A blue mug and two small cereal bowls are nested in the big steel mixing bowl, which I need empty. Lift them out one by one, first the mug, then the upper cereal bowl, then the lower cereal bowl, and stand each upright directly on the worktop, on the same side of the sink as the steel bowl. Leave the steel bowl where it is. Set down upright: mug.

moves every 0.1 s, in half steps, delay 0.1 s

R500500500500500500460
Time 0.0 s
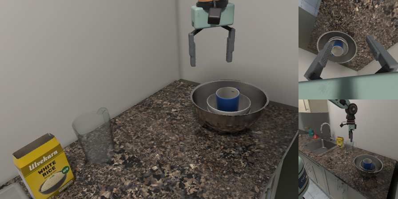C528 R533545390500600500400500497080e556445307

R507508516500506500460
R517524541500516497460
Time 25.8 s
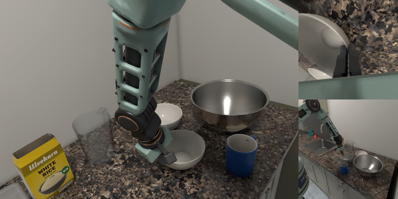C528 R499614373523595522429532437003e509478314

R501504498
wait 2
R501500498
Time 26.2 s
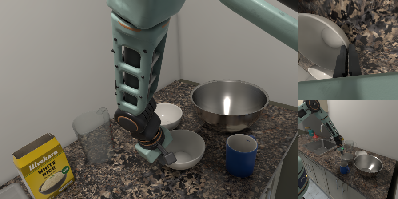C528 R499614373523595522429532437003e509478313

R501500498499500502510
R501500498499500502507
hold
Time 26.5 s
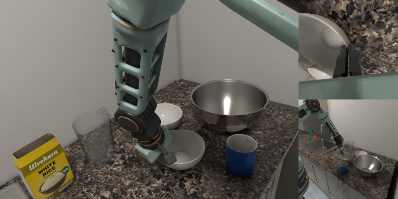C528 R499614373523595522429532437003e509478313

hold
R500500500
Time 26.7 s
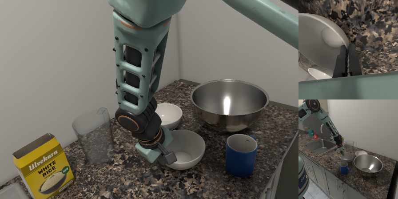C528 R499614373523595522429532437010e510478314

hold
hold
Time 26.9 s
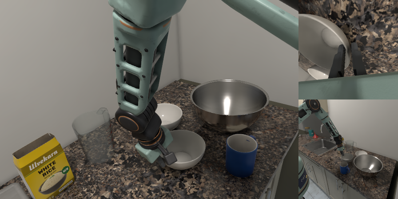C528 R499614373523595522429532437013e510478314

hold
R494468492
R487434484
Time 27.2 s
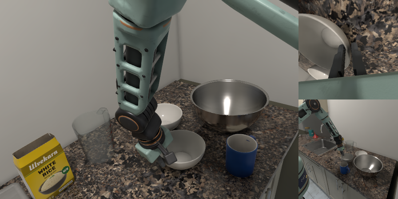C528 R499614373523595522429531437013e510478314

R490398475
R496376471500500500540
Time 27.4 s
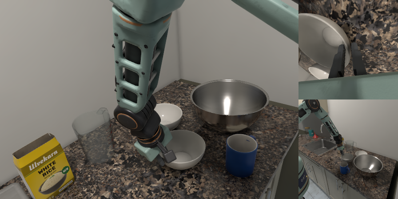C528 R499611373523595522429531437013e511475312

R506368468500500500540
R516366466498500499540
